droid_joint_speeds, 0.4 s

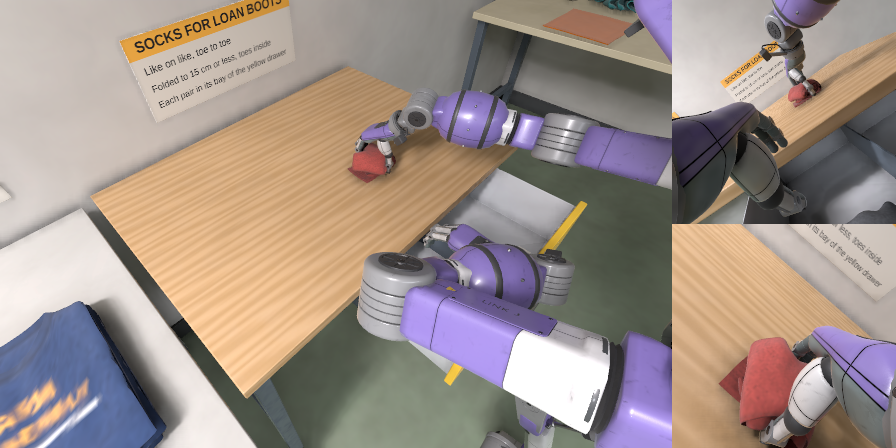R joints 98 19 -59 47 48 -55 17, 744 -153 834, 2 0 -100, 99 15 2, 67, tips 14 -1 124, 21 80 126, 4 82 125, -12 80 122. L joints 108 13 -119 128 3 -108 119, 426 -34 836, 46 -4 -89, -88 6 -46, 63, tips 15 -7 124, 21 -84 125, 4 -85 125, -12 -86 121. Torso joints 374. Base. Camera 246 455 1477, 48 -45 -75, -70 -71 -3

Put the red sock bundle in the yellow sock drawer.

[0.00, 0.00, 0.00, 0.00, 0.00, 0.00, 0.00, 0.68, -0.001, 0.032, -0.001, 0.000, -0.034, 0.001, 0.000, -0.038, 0.000, 0.000, -0.029, 0.000, -0.26, 0.19, -0.39, 0.16, -1.22, -0.28, -0.19, 0.49, 0.000, -0.012, 0.000, 0.000, 0.016, 0.000, 0.000, 0.016, 0.000, 0.000, 0.016, 0.000, 0.001, 0.000, 0.000, 0.000]
